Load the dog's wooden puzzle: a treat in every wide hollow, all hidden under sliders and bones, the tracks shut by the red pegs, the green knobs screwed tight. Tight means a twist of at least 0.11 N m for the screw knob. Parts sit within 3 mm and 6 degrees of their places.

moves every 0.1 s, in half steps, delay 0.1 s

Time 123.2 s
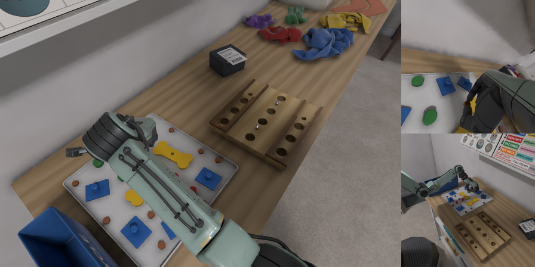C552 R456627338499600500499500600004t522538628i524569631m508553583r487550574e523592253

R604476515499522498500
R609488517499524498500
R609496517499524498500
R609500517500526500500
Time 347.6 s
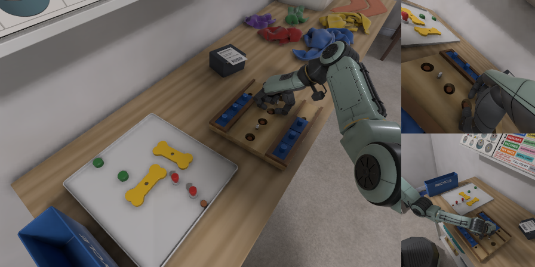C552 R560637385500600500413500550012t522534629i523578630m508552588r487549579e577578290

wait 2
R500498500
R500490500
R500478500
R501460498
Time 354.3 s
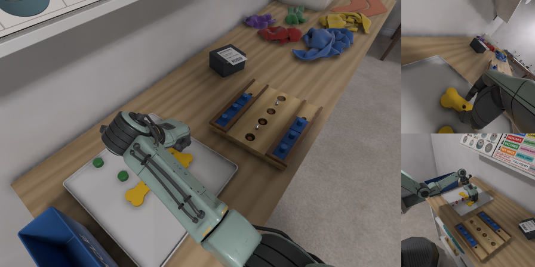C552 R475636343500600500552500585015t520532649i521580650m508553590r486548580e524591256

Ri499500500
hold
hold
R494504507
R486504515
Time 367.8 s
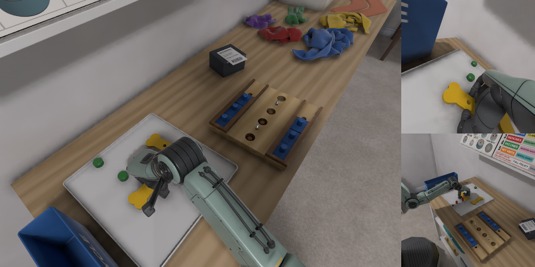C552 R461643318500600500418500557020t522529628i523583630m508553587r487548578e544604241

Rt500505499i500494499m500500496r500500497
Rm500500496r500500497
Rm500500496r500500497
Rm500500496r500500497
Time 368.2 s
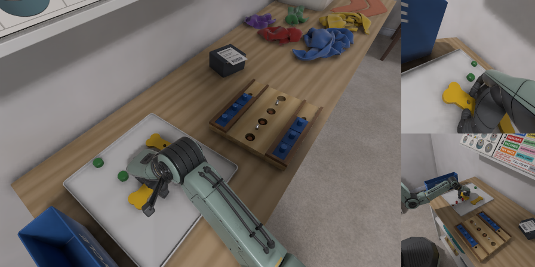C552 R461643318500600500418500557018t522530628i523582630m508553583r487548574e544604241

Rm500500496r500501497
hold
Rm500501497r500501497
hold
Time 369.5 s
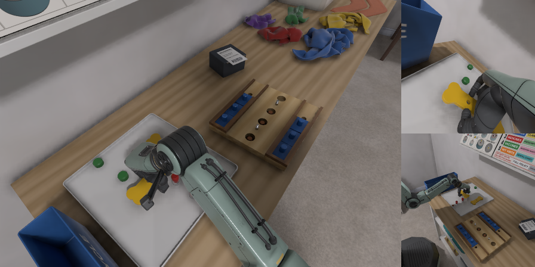C552 R463633319500600501418500557019t522530629i523582630m508554576r486552568e544603243

R582460549498502499500
R591478553
R595490554499502498500
R595496554501504498500
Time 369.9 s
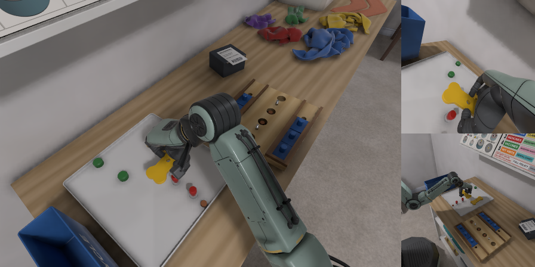C552 R479623328499600500419499558019t522530629i523582630m508554576r486552568e548602248

R593498554
R593500554500502500500
R593500556498504499500
R595500556499504498500
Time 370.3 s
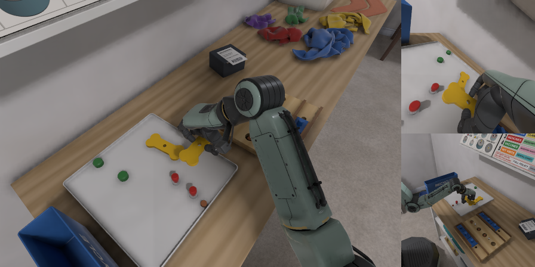C552 R500622340499600500420499560019t522530629i523582630m508554576r486552568e554602252

R593498554501504498500
R595500554
R593502554501502498500
R593506554501504498500
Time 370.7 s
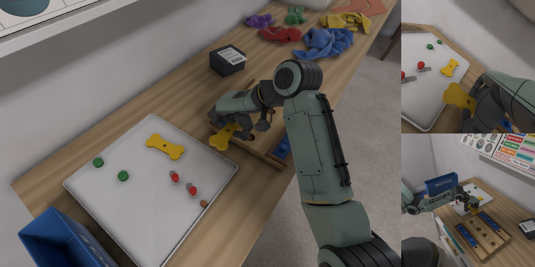C552 R521622352500600500421500562019t522530629i523582630m508554576r486552568e560600259

R586512550
R572520542
R554522531
R533522517
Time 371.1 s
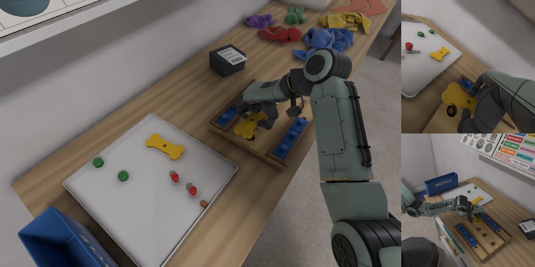C552 R539625362500600500422500563019t522530629i523582630m508554576r486552568e567596266

R514516508
hold
R500500500
hold
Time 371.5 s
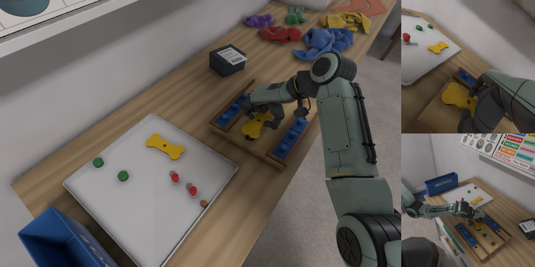C552 R544629365500600500422500563019t522530629i523582630m508554576r486552568e568596268

hold
hold
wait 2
R499512502500504500500
R501526502
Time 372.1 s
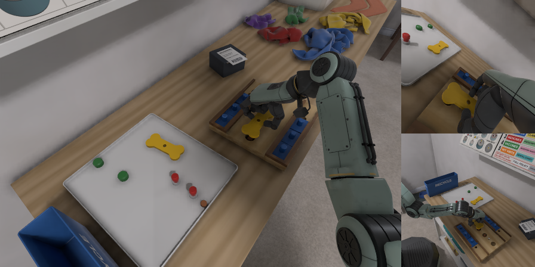C552 R544629365500600500423500563019t522530629i523582630m508554576r486552568e568596267

R501534502499502502500
R500534500
R500524500502502501500
R499518498
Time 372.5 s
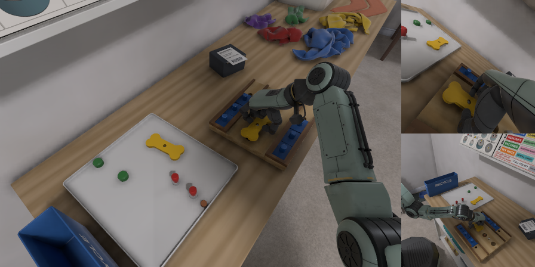C552 R544635366499600500424500565019t522530628i523582630m508554576r486552568e568596266

hold
hold
hold
R500500500
hold
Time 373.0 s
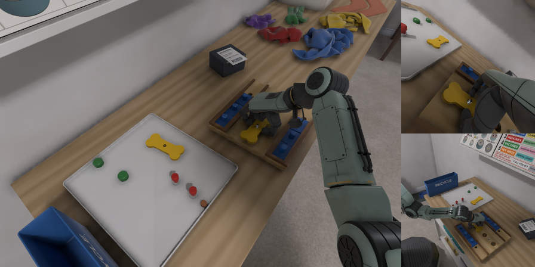C552 R544637365499600500424499565019t522530629i523582630m508554576r486552568e568597265

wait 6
Rt500503499i501496499
Rt500501500i500499500
R499500502t500499500i500501500
hold
Rt500499500i500501500
Rt500499500i500501500
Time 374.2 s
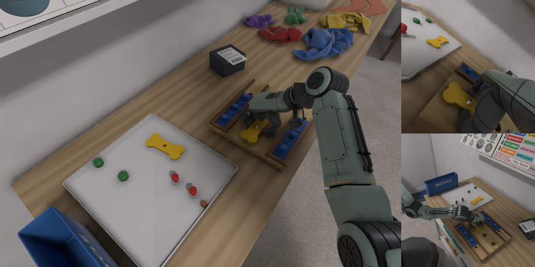C552 R544637365500600500424499565021t522528629i523583630m508554576r486552568e568597265

Rt500496500i500504500
Rt500494501i499506500m500499504r500498504
Rt499495499m500500507r500499506
Rt500499499m500500507r500499506
Rm500500507r501499506
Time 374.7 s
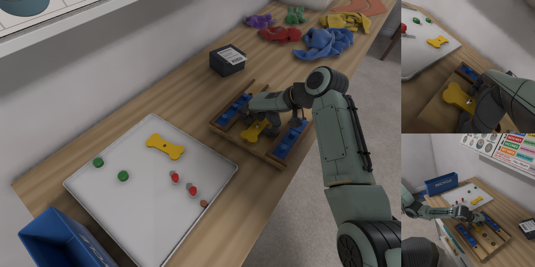C552 R544637365500600500424499565029t522523629i522589630m508554581r486550573e568597265

Rt500501501i500498500m500498507r501498506
Rt500503500i501495499m500498502r501499501
Rt500501500i500500501m500499503r500499503
R500498500
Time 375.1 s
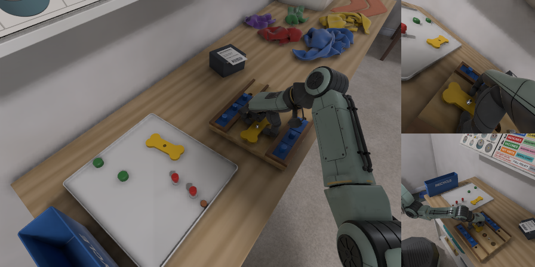C552 R544637365500600500424499565025t522525629i522586630m508552587r487549577e568597265

R500488500t500499500i499503501
R500474500
R500454500
R500442500
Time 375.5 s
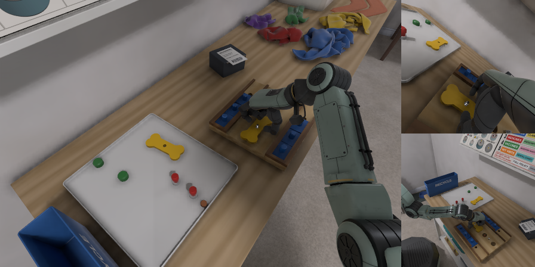C552 R544633365500600500424499565027t522524629i522589631m508552589r487548580e568597266

R500450500
R500468500
R500486500
hold
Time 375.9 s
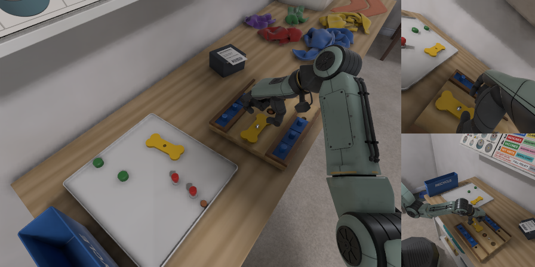C552 R544624365500600501424499565027t522524629i522589631m508552589r487548580e568595268

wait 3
Rt500497506i500505507m499500507
Rt501488516i501517517m498508529
Rt502474519i503532517m498535552
Rt497468512i505533508m498562551
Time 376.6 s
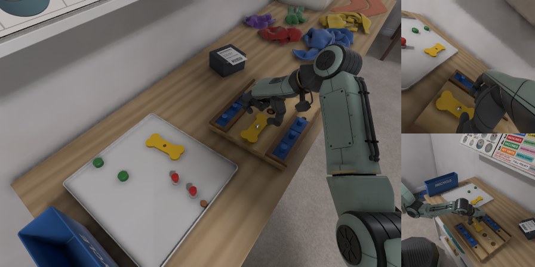C552 R544624365500600500424499565034t522521635i522595639m508552599r487548580e568595268

Rt498475504i506514503m498560531
Rt497487499i506501501m503537509
Ri504497502m503517500
Ri503502500m503510500
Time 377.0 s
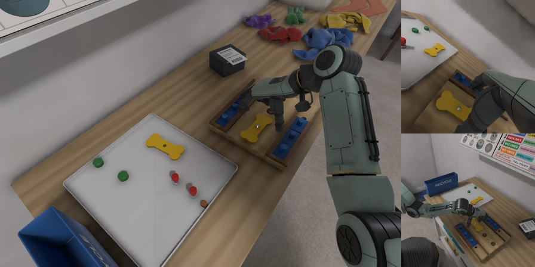C552 R544624365500600500424499565112t521488648i528623650m505616650r487548580e568595268

hold
R499498498t500507501i500498500m500496500
R493486494500498500500t500510501i500494500m500490500
R483476487t500513501i500491500m500488500
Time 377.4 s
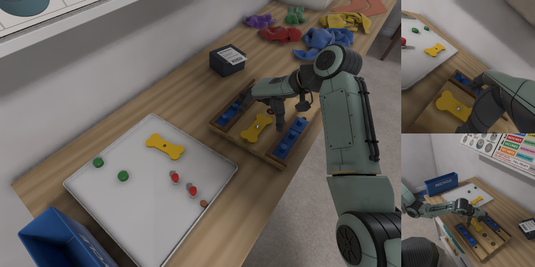C552 R544624365500600500424499565115t520489647i531623650m508625650r487548580e568595268

R456472470500494500500t499511500i500492499m500490500
R432476453498488499500t499511500i500492499m500490500
R418484443498484499500t500511500i500491500m500489500
R415492440500482500500t500511500i500490500m500489500
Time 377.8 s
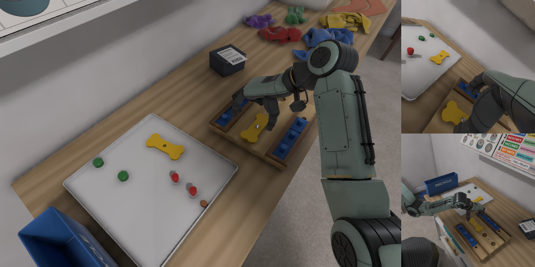C552 R535618359500600500421500561088t519504648i530611650m508610650r487548580e565596266

R415496440500482500500t500512500i500489500m500489500
R413498440498482499500t500511500i500489500m500489500
R413500440498482501500t500510500i500489500m500489500
R413500440499482502500t500509500i500489500m500488500
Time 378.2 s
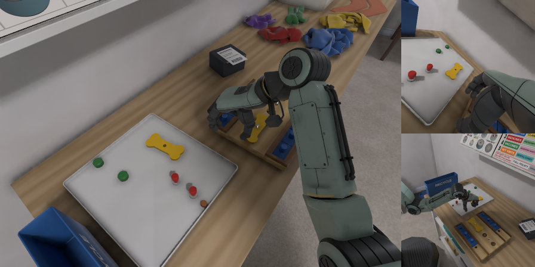C552 R516617346501600500413500550060t519518648i530598650m508596650r487548580e559599260

R415502440499484502500t500508500i500489500m500488500
R415504440498484501500t500508500i500489500m500490500
R415506440498482501500t500508500i500495500m500495500
R418512441500482500500t500502500i500495500m500497500
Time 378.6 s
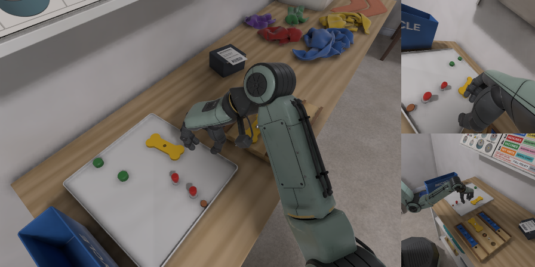C552 R497618333500600500408500539036t519528648i530585650m508582650r487548580e553601255

R430518450500488500500t500503500i500496500
R446522461499492502500t501500500i500498500
R467520477t501505499i500497499m500497499r500501498
R484518490t500501500i500499500m500499500r500501500
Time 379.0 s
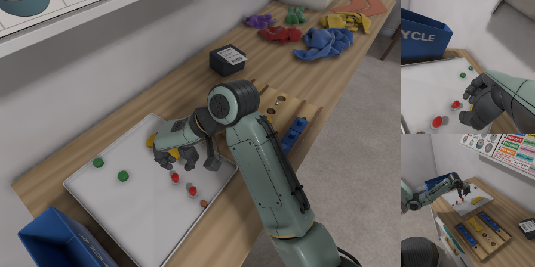C552 R481621322501600500404501529028t519532649i530579650m508579650r487548580e548602250

R495510497t500502500i500498500
R499504498t500504499i500497499m500498499r500500498
Rt499500500i501500500m500501500r500499500
Ri500501500
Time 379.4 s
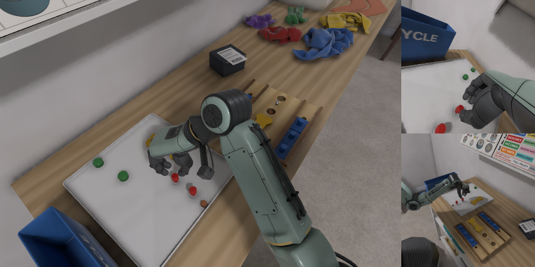C552 R479624320500600500404500529022t520536648i530576649m508577649r487549578e548602249

Rr500500502
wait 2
R501510502
R501522502
R499532502
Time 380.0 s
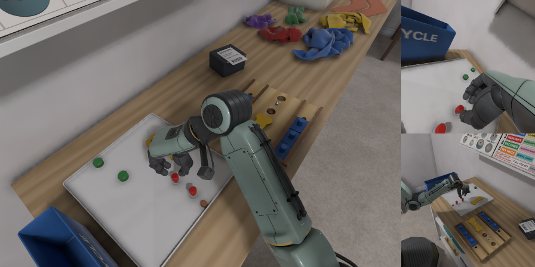C552 R479625320500600500404500529025t519534648i530578650m508579650r487549580e549602249

R499532502
R500526500
R500516500
hold
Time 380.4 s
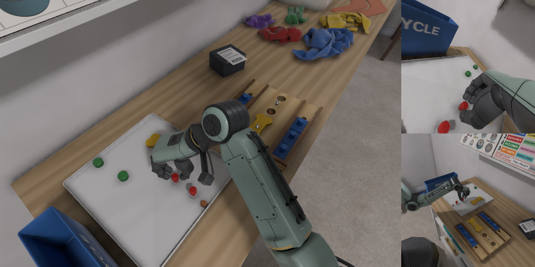C552 R479631321500600500404500529025t519534648i530578650m508579650r487549580e550603247

hold
R501500498
hold
hold
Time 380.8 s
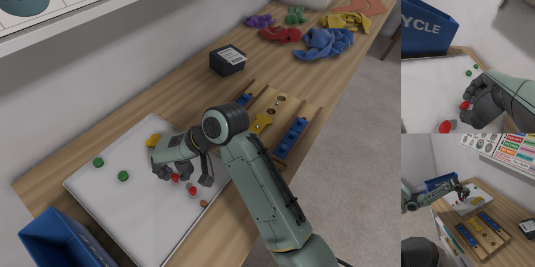C552 R479632321500600500404500529025t519534648i530578650m508579650r487549580e550603246

hold
Rt500503500i500497500m500497500
Rt500504500i500496500m500495500
Rt500504500i500496500
Rt500504500i500496500m500495500
Ri500496500m500495500
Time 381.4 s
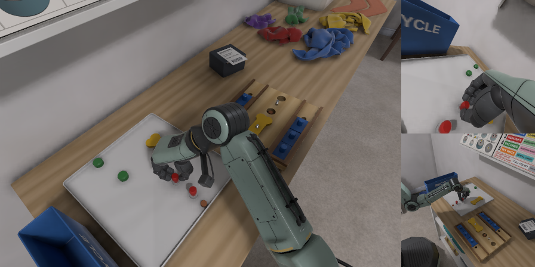C552 R479632321500600500404500529017t519538648i530574650m508574650r487549580e550603246

Rt500503500i500495500m500495500
Rt500498500i500501500m500495500
Rt501503499i500499499m500500499
Rt501507498i500498499m500499499r500500497
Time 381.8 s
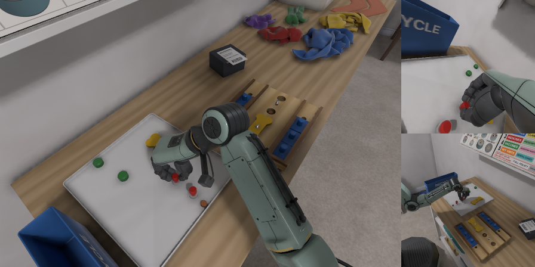C552 R479632321500600500404500529015t519537649i531573650m508570650r487549580e550603246

Rt501509498i500496499r500500496
Rt500507498m500498499
Rt500505499i499496499m500497499r500500496
hold
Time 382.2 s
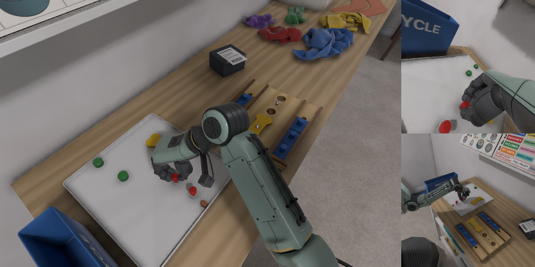C552 R479632321500600500404500529013t519540648i531573650m508571650r487549576e550603246

Rr500500497
R500498500t501506499r500501497
R500496500
R500492500r500501497
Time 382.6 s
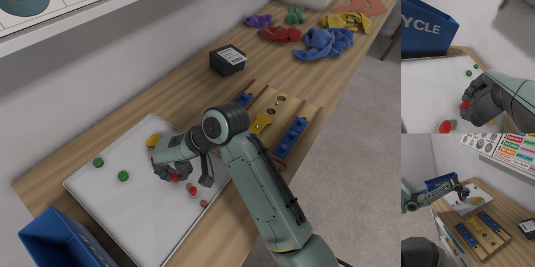C552 R479632321500600500404500529013t519539648i531572650m508570650r487549572e550603246

R500484500
R500470500r500501497
R508450510
R520430526
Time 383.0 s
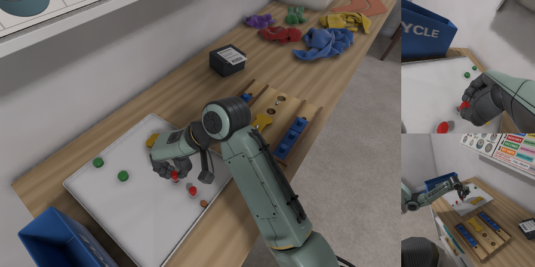C552 R479627321500600500404500529013t520539649i531572650m508570650r487550569e549603247

R535428547499506502500i499496499r500501499
R552448568499512504500t500507498i499495499
R563470581499516504500t500508498
R568484586500518506500i499495498m500497498
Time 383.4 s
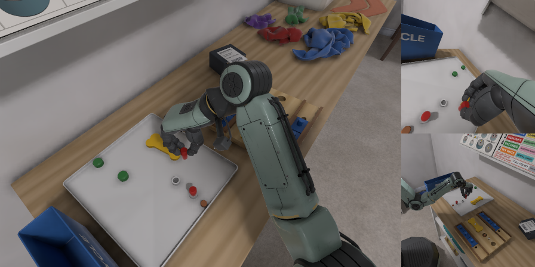C552 R489614333498600500406498534012t519540649i531572650m508570650r487551568e549600256

R568494586500520506500
R570500587501520504500
R568500586503520505500t501508498m500497499
R568500586505520505500
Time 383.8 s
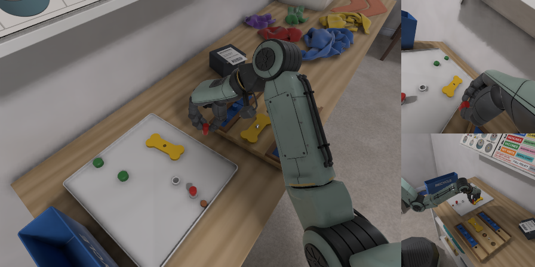C552 R504613352493600500412494548012t519540648i531572650m508570649r487552568e554596265

R569500584505520505500
R568498586505520505500
R568500586505522505500
R568500586505522505500
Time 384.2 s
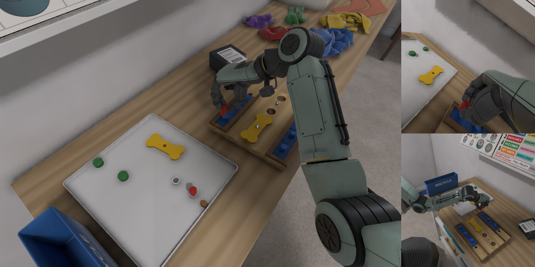C552 R519612371489599504421489560012t519540648i531572650m508570649r487552568e560592274

R568502586505520505500
R568502586505520503500
R569508584505520503500
R567516584507520504500
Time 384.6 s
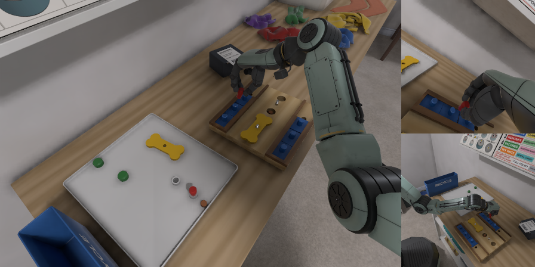C552 R534613390486599508432485571012t519540648i531572650m508570649r487552568e566585283

R557526573507518504500
R545534557506512502500
R529536539504508501500
R515530521
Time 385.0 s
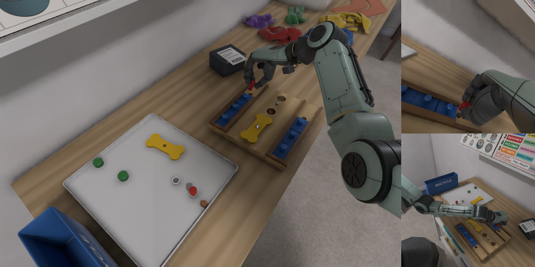C552 R546619405484598512440481578012t519540648i531572650m508570649r487552568e571577291

R504520507
hold
R498502499
hold
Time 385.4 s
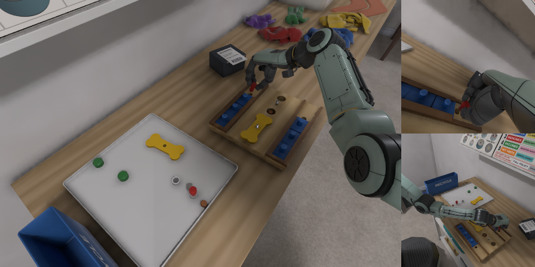C552 R547623406484598513441480578012t519540648i531572650m508570649r487552568e572575293

hold
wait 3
R498506499
R496512501499498498500
R496514501
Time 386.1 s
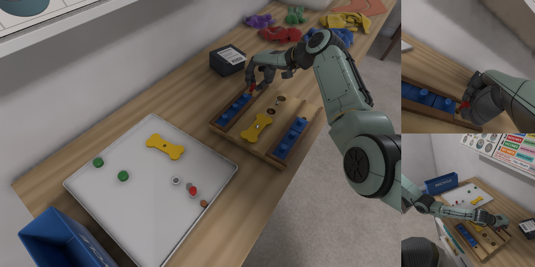C552 R547624406484598513441480578012t519540648i531572650m508570649r487552568e572575292

R498512501
R499514498
R499510498
R501506498499500498500
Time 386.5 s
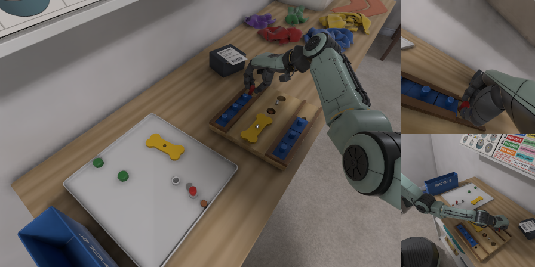C552 R547627406485598512440481578012t519540648i531572650m508570649r487552568e572575293

R502502499495500495500t502509497
R499502502492500490500
R493502504488500484500
R490502508486500482500
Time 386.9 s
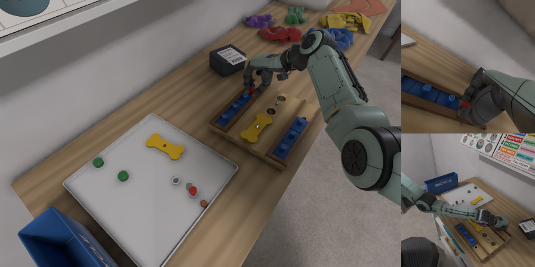C552 R547628406490599508439488579012t520540648i531573650m508570649r487552568e571573294

R490502508486500484500
R495500503492500490500
hold
Rt501506499m500498500
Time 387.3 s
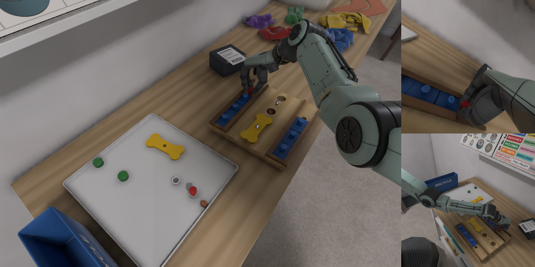C552 R546628407500600500439500579012t520540648i531573650m508570649r487552568e568565300

hold
R498500501
R498506499m500498499
R500508500
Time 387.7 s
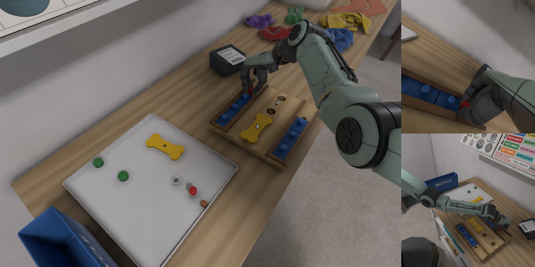C552 R545628407500600500439500579012t520540648i531572650m508570650r487552568e567566300

R500510500t501505498i499496499m500499499
R500506500
R500504500
Rr500500501
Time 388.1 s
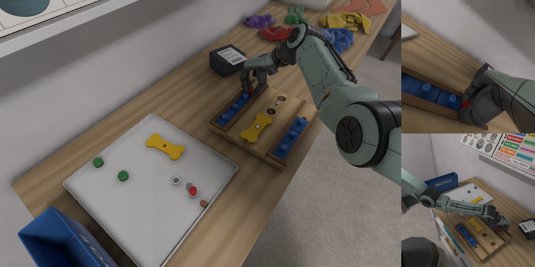C552 R545630407500600500439500579013t520540648i531573650m508570649r487552568e567565301

hold
hold
Rt500503500i500497500m500499500
Rt500501500i500499500m500499500r500500499
Rt500499500i500501500m500501500
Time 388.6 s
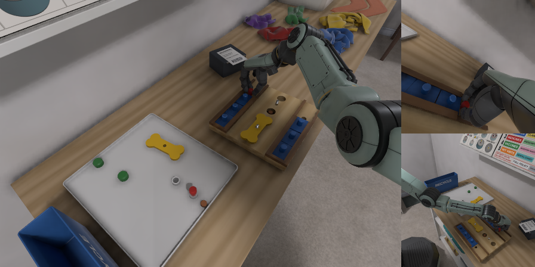C552 R545630407500600500439500579013t520539648i531572650m508570650r487552569e567565301

hold
Rt500499500i500502500m500502500
Rt500499500m500502500
Rt500496500i500504500m500505500
Rm500504500
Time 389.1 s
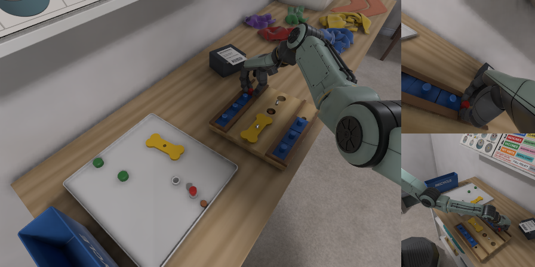C552 R545630407500600500439500579017t519538648i531575650m508572649r487552568e567565301

Rm500505500r500499504
Rr500499506
Ri500501500r500499506
Rr500499504
